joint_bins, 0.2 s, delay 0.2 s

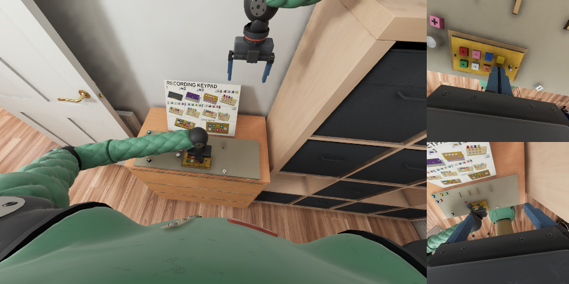R joints 127 30 -125 120 113 -64 74, 637 -61 461, 0 0 -100, 0 -100 0, 110. L joints 36 43 -73 124 46 -92 73, 498 109 53, 0 0 -100, -2 -100 0, 4. Torso joints 838. Camera 133 8 803, 54 5 -84, 10 -100 0

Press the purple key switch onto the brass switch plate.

128 128 128 128 128 128 128 255 127 128 128 127 127 129 128 0 128
